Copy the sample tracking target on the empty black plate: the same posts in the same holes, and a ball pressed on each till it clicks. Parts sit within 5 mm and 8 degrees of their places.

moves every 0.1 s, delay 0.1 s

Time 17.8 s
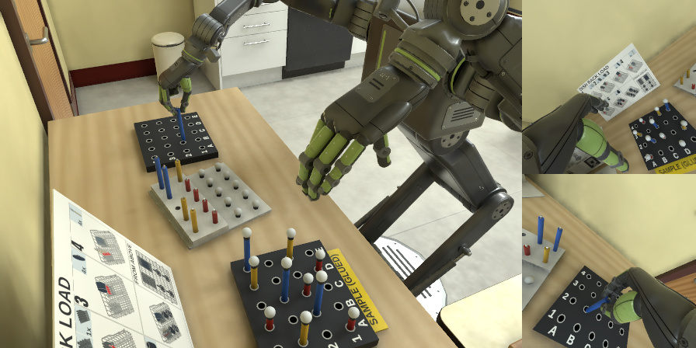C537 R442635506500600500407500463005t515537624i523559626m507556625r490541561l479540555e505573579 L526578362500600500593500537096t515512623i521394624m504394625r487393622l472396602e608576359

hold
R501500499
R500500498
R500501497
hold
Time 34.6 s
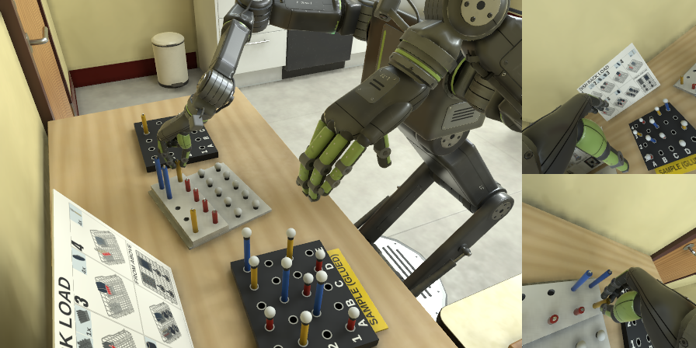C537 R447647460500600500401500514005t515537625i524556626m506558626r490540566l479539560e494577528 L526578361500600500593500537096t515512623i521394624m504394625r487393622l472396602e608576359

R501498501t501506497i499497498m500498498r500500498l500500499
R501490501r500500497l500500498
R500481502t501506498i499498499l501500497
R498473508r500500497e502483507
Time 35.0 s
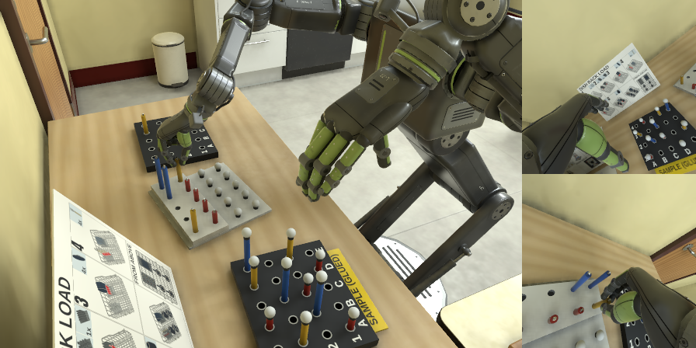C537 R447644460500600500401500514004t515538624i524555625m506558625r490540564l479539558e494576528 L526578361500600500593500537096t515512623i521394624m504394625r487393622l472396602e608576359

R495471515
R489476527t500505499r500501498l500501498
R483485539
R480493546
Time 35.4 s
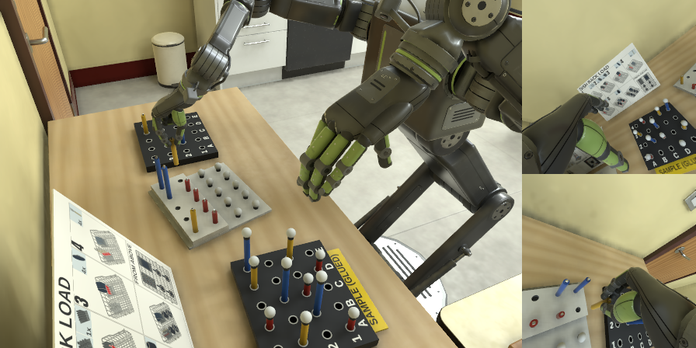C537 R443634471500600500401500514004t515538625i524556626m506558625r490541561l479540555e494569538 L526578361500600500593500537096t515512623i521394624m504394625r487393622l472396602e608576359

R480498549
R483501550
R485502550
R487502551
